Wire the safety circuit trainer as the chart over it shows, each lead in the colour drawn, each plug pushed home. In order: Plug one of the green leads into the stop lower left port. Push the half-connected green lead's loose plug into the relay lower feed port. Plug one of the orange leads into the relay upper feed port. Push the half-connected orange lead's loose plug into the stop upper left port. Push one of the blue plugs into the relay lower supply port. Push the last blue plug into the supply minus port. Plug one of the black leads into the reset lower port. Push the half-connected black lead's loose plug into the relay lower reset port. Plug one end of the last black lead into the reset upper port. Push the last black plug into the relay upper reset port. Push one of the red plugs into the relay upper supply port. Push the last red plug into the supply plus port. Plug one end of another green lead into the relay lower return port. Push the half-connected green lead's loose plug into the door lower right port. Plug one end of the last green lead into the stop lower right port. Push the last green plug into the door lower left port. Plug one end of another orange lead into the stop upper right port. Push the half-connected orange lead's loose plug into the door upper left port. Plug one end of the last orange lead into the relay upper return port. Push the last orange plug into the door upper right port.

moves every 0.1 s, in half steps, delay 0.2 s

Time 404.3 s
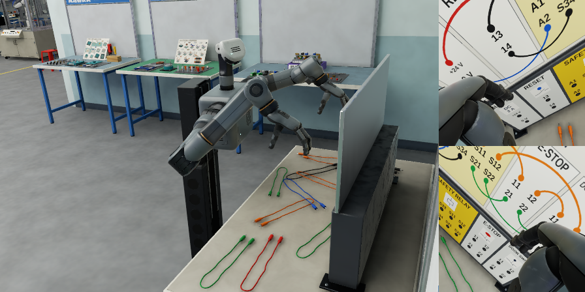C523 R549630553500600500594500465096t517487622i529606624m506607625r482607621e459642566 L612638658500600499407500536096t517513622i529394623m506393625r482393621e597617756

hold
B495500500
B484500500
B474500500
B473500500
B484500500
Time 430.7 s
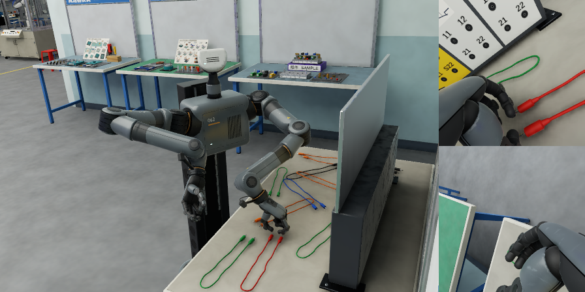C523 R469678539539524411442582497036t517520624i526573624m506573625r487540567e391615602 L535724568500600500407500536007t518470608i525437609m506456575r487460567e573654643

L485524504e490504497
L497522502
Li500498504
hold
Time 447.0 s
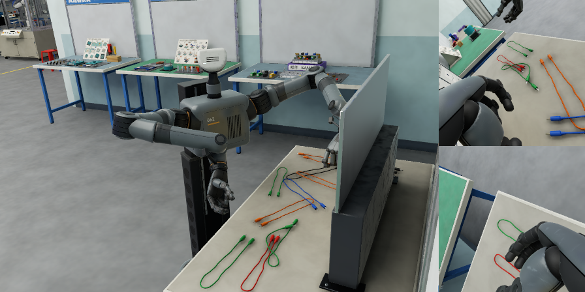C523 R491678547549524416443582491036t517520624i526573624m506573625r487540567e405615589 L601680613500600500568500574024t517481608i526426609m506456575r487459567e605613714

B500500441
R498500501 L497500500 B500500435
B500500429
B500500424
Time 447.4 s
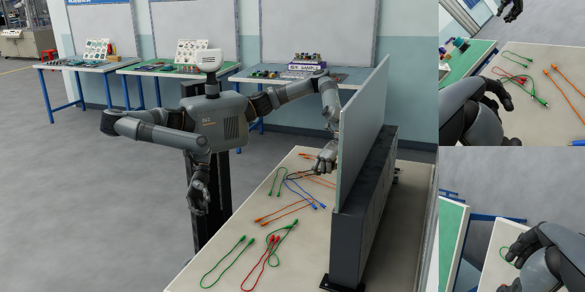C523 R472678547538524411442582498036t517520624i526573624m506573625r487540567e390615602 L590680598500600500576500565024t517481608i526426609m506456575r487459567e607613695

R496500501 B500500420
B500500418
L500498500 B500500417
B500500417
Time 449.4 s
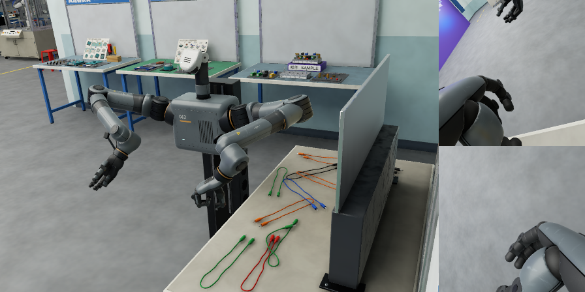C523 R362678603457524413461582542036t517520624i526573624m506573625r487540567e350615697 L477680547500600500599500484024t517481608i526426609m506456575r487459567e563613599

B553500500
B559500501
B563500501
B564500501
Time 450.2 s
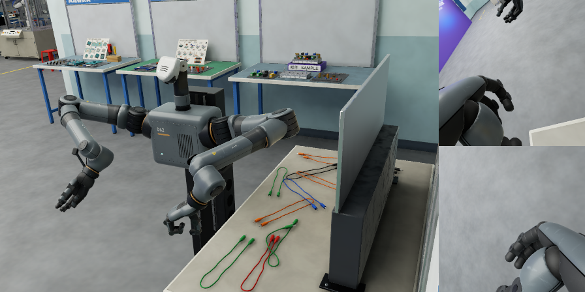C523 R341678563457525413461582542036t517520624i526573624m506573625r487540567e329615657 L457680507500600500599500485024t517481608i526426609m506456575r487459567e543613559

B527500500
B515500500
B505500502
B500500506
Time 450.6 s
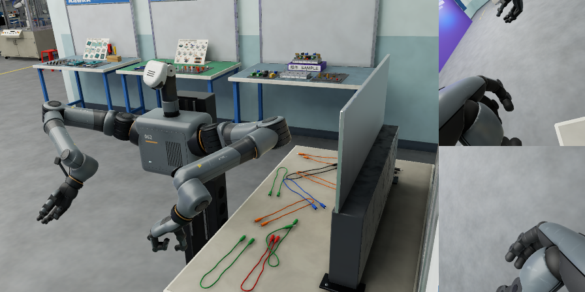C523 R333678547457525413461582543036t517520624i526573624m506573625r487540567e321615641 L449680492501600500599500485024t517481608i526426609m506456575r487459567e535613544

L502498503 B499500513
B499500522
L502502496 B500500529
R502500496 L503502498 B500500535
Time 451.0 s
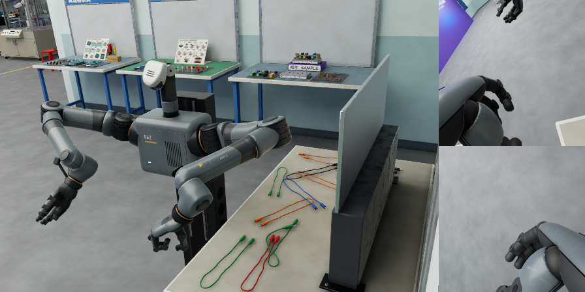C523 R333678545458524413460582542036t517520624i526573624m506573625r487540567e320615638 L449680491500600500599500485024t517481608i526426609m506456575r487459567e536613544

B500500540
B500500547
L502498503 B500500553
R502500499 B500500559
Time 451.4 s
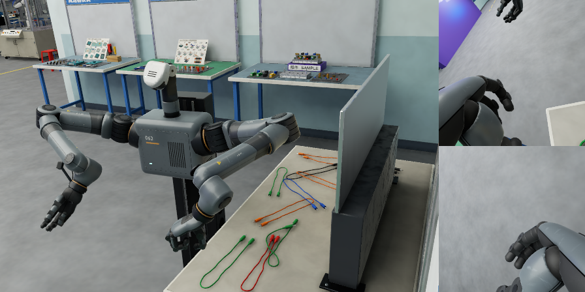C523 R343678533467524409456582538036t517520624i526573624m506573625r487540567e321615626 L465680491500600500600500496024t517481608i526426609m506456575r487459567e545613553

B500500563
B500500568
B500500572
B500500576
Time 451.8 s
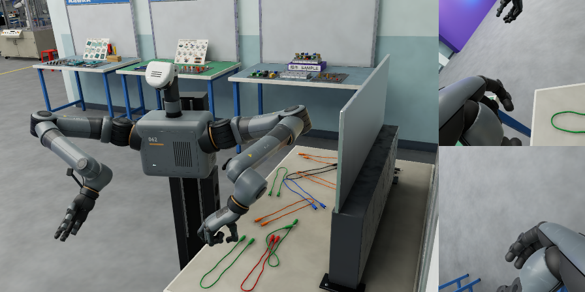C523 R363678517483524404450582530036t517520624i526573624m506573625r487540567e325615604 L490680496500600500599500513024t517481608i526426609m506456575r487459567e558613571

L501500502 B500500579
R501500502 B500500581
B500500584
B500500586
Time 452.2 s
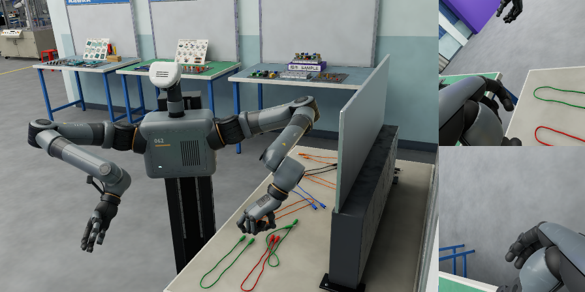C523 R391678501505524403445582518036t517520624i526573624m506573625r487540567e335615577 L520680509500600500594500534024t517481608i526426609m506456575r487459567e570613597

R501498502 B500500587
B500500587
B500500587
B500500587
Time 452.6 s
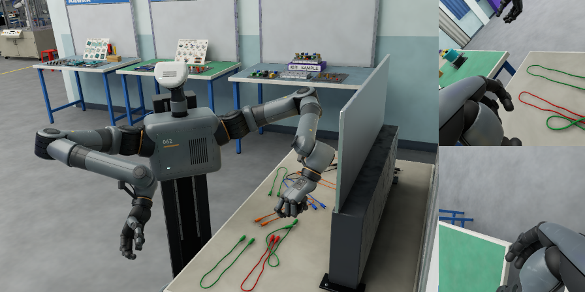C523 R427678491529524407442582504036t517520624i526573624m506573625r487540567e354615551 L550680531500600500582500557024t517481608i526426609m506456575r487459567e576613628

B500500585
B500500583
B500500580
B500500577
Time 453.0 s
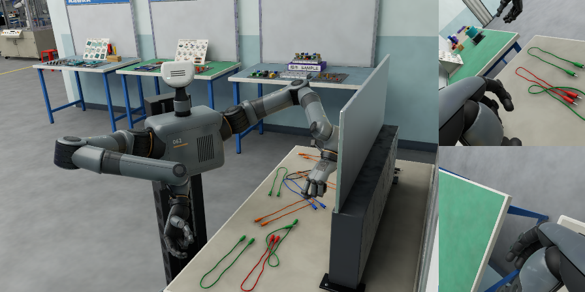C523 R465678490551524418443582489036t517520624i526573624m506573625r487540567e379615530 L574680560500600500565500576024t517481608i526426609m506456575r487459567e574613661

B500500574
B500500569
B500500564
R497500500 B500500559
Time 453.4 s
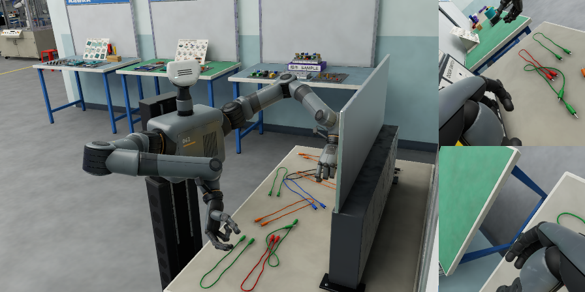C523 R495678497567524430447582478036t517520624i526573624m506573625r487540567e405615517 L587680587500600500549500587024t517481608i526426609m506456575r487459567e566613689

B500500553
B500500548
R499500498 B500500541
L500500497 B500500535
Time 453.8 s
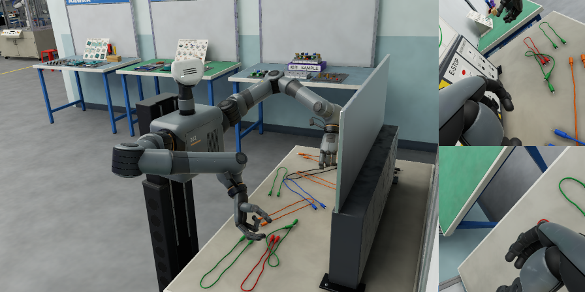C523 R520678508579524443452582468036t517520624i526573624m506573625r487540567e428615511 L594680614500600500531500595024t517481608i526426609m506456575r487459567e555613709

B500500529
B500500522
R499500498 L499498498 B500500514
R496500498 L498498497 B500500507
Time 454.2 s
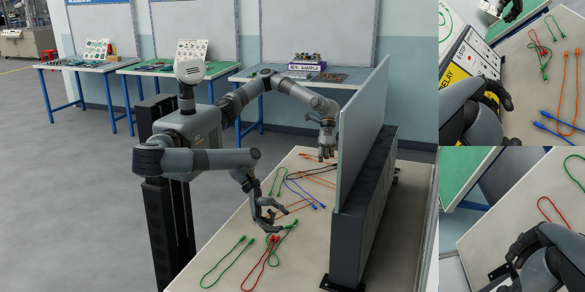C523 R536678518585524454456582462036t517520624i526573624m506573625r487540567e442615509 L596680632500600500519500598024t517481608i526426609m506456575r487459567e546613720

hold
L499500498
hold
hold
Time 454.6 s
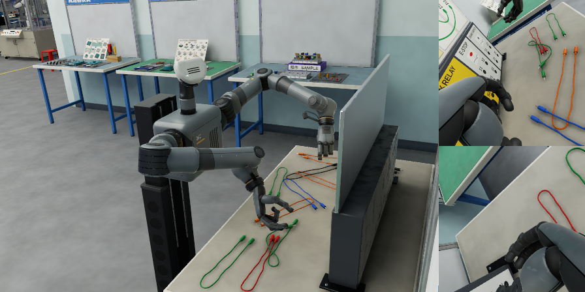C523 R539678521587524456457582461036t517520624i526573624m506573625r487540567e445615509 L596680636500600500516500599024t517481608i526426609m506456575r487459567e544613723

L487506480500492500500t500498500i500503500
R501498502 L471512454500484500500t500496500i499505500
L456520428500476500500t500496500
L446530410500470500500t500497500i500504500
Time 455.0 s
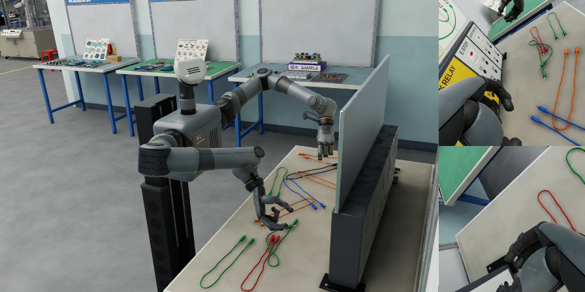C523 R539678521587524456457582461036t517520624i526573624m506573625r487540567e445615509 L595681635500600500514500599023t517481608i526426609m506456575r487459567e544613723

L441542404500466497500t500498500
L441548406500466497500t500498500e534498455
L441554406499468498500t500501500i500502500
L442560408496470498500t500498499i499505499m500500498r500500498
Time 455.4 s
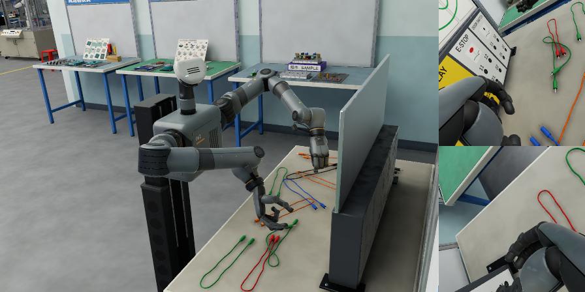C523 R539678520587524456457582461036t517520624i526573624m506573625r487540567e445615509 L584687617500600502493498600016t517477608i526432609m506456575r487459567e548613718

L442570414496472498500t500501500i500501500m500501500r500501500
L445574418496472498500t500499500i500498500m500500501
L452578421496472498500r500500501
L453578425499472498500
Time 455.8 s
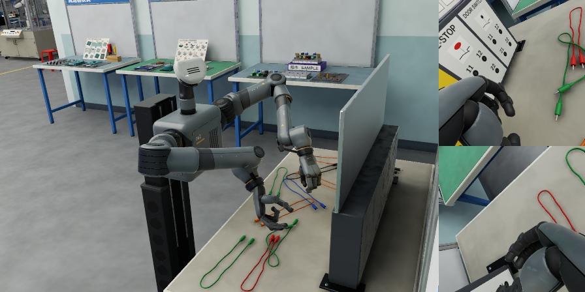C523 R539678520587524456457582461036t517520624i526573624m506573625r487540567e445615509 L572700598500600501471499596013t517475607i526435608m506456574r487460566e558618705

L461566439499478498500
L472548456498484497500
L487526477
R500498503 L497508492e501508489
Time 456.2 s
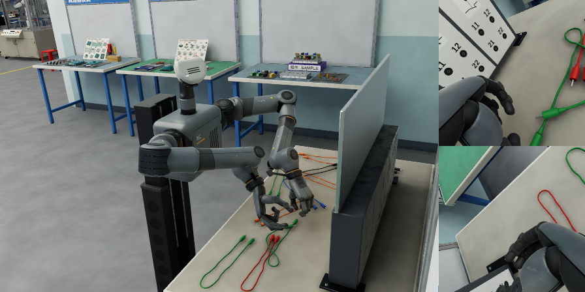C523 R539678520587524456457582461036t517520624i526573624m506573625r487540567e445615509 L562715583499600501454499589014t517475608i526432609m506456575r487460567e566635689

Le500496497
hold
L497504500
R499500498 L478520492501502502500
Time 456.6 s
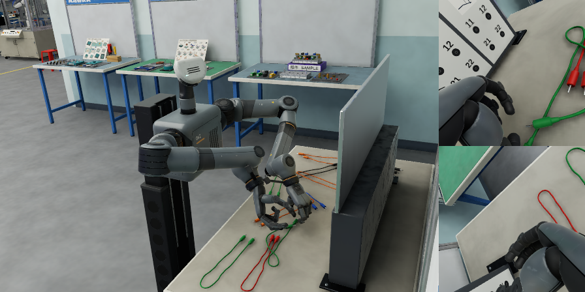C523 R539678521587524456457582461036t517520624i526573624m506573625r487540567e445615509 L560718580500600500450500587014t517475608i526432609m506456575r487460567e566639685

L463536486501506502500
L470540488
L486536496
L496524501
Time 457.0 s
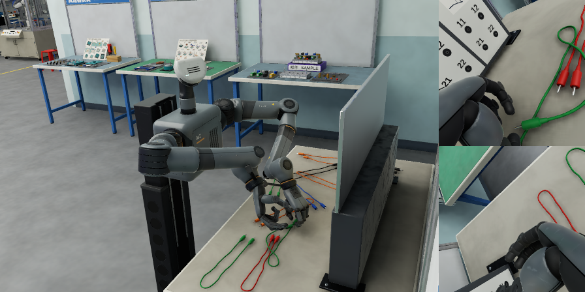C523 R539678521587524456457582461036t517520624i526573624m506573625r487540567e445615509 L556722578500600500452499588014t517475608i526432609m506456575r487460567e566642682

hold
L500500500
hold
hold
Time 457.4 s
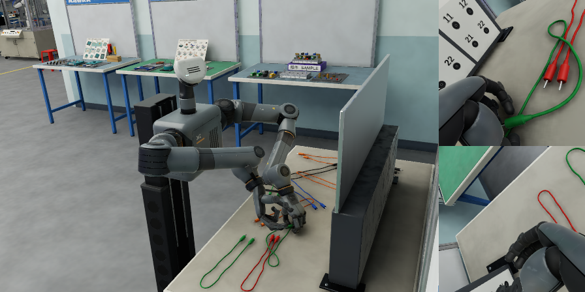C523 R539678521587524456457582461036t517520624i526573624m506573625r487540567e445615509 L554728578500600500453500588014t517475608i526432609m506456575r487460567e566646681

L500504500
L500506500
hold
Li500500501
hold
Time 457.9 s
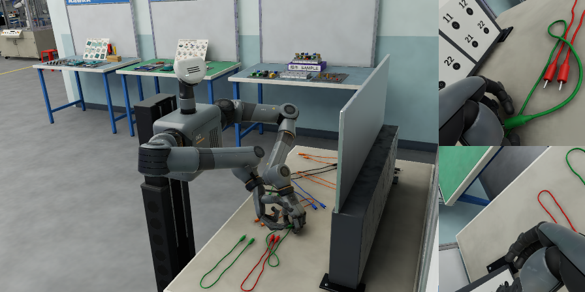C523 R539678521587524456457582461036t517520624i526573624m506573625r487540567e445615509 L555728577500600500453500588014t517475607i526432608m506456575r487460567e566647681

L498506501500500500500
Li500500501
hold
Lt500498501i500502501
Lt500495501i500504501
L500506503i500505500
Lt500497500i499505500
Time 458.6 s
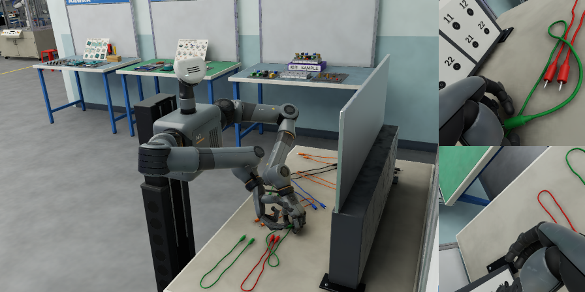C523 R539678521587524456457582461036t517520624i526573624m506573625r487540567e445615509 L554728577500600500453500588014t517475607i526433609m506456575r487460567e566647681

L501506502t500498500i500505500
Li500504500
Lt500498500i500504500
Lt500498501i500504501
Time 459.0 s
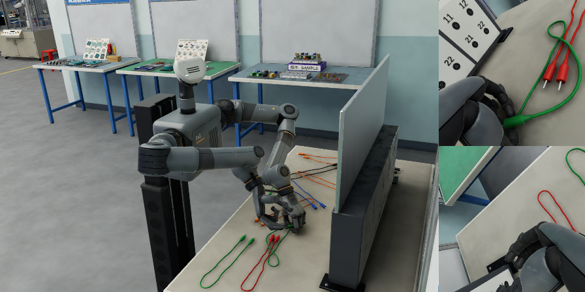C523 R539678521587524456457582461036t517520624i526573624m506573625r487540567e445615509 L554728577500600500453500588006t517470607i525439608m506456575r487460567e566647681

Lt500497501i500504501
Lt500497501i500504501
Lt500497499i500503499m500500499r500500499
Lt501493497i500506496m500500497r500500497
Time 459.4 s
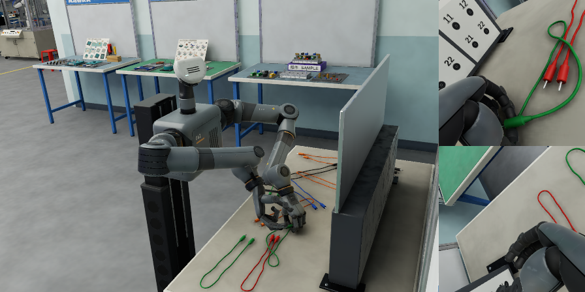C523 R539678521587524456457582461036t517520624i526573624m506573625r487540567e445615509 L554728577500600500453500588002t517468608i525444609m506456575r487460567e566647681

R504502505 L502504503t501490495i499509494
R507504525502496499500 L501494502t501491496m500500497r500500497
R513504551505492496500 L501476502i499507497m500500497r500500497e504476505
R519506585506488495500 L510446503500508500500t501495499i500504499m500500497r500500497e505450509
